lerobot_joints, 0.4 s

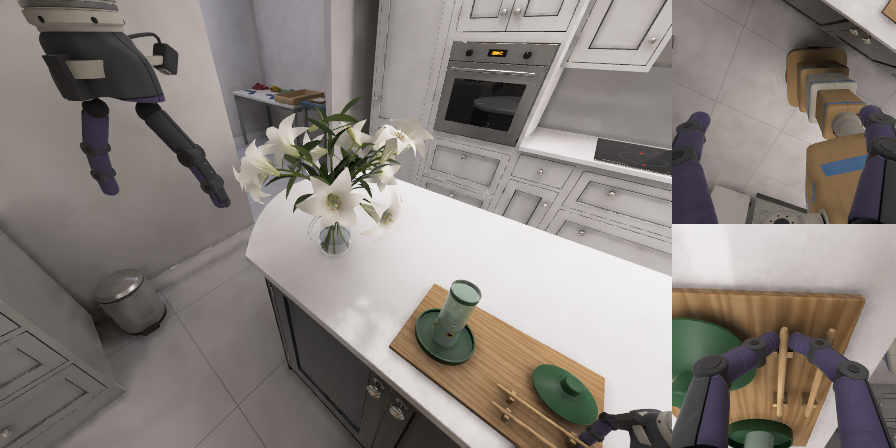R joints 89 75 -121 112 -49 -6 -27, 295 -406 37, 10 18 -98, -86 52 0, 6, tips 0 -12 146, 0 11 147. L joints 166 19 -135 95 -84 67 -130, 312 264 479, 0 0 -100, 0 -100 0, 126, tips 0 75 146, 0 -74 147. Torso joints 651. Base. Camera 100 14 625, 78 15 -61, 19 -98 0
{"right_j1.pos": 89.4, "right_j2.pos": 75.3, "right_j3.pos": -121.3, "right_j4.pos": 112.2, "right_j5.pos": -49.1, "right_j6.pos": -6.4, "right_j7.pos": -26.8, "right_grip.pos": 5, "right_thumb_x.pos": 0.0, "right_thumb_y.pos": -11.5, "right_thumb_z.pos": 146.1, "right_index_x.pos": 0.0, "right_index_y.pos": 10.9, "right_index_z.pos": 146.8, "left_j1.pos": 166.2, "left_j2.pos": 18.6, "left_j3.pos": -135.3, "left_j4.pos": 95.3, "left_j5.pos": -84.1, "left_j6.pos": 67.0, "left_j7.pos": -130.5, "left_grip.pos": 100, "left_thumb_x.pos": 0.0, "left_thumb_y.pos": 74.6, "left_thumb_z.pos": 146.0, "left_index_x.pos": 0.0, "left_index_y.pos": -74.1, "left_index_z.pos": 146.5, "t1.pos": 651.5, "forward.pos": 0.0, "left.pos": 0.0, "turn_left.pos": 0.0}

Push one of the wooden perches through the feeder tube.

{"right_j1.pos": 89.5, "right_j2.pos": 75.3, "right_j3.pos": -121.2, "right_j4.pos": 112.4, "right_j5.pos": -49.3, "right_j6.pos": -6.4, "right_j7.pos": -26.6, "right_grip.pos": 0, "right_thumb_x.pos": 0.0, "right_thumb_y.pos": 2.8, "right_thumb_z.pos": 141.0, "right_index_x.pos": 0.0, "right_index_y.pos": -4.6, "right_index_z.pos": 139.6, "left_j1.pos": 166.2, "left_j2.pos": 18.6, "left_j3.pos": -135.2, "left_j4.pos": 95.4, "left_j5.pos": -84.1, "left_j6.pos": 67.0, "left_j7.pos": -130.4, "left_grip.pos": 100, "left_thumb_x.pos": 0.0, "left_thumb_y.pos": 74.6, "left_thumb_z.pos": 146.0, "left_index_x.pos": 0.0, "left_index_y.pos": -74.1, "left_index_z.pos": 146.5, "t1.pos": 651.5, "forward.pos": 0.3, "left.pos": 0.1, "turn_left.pos": 0.0}
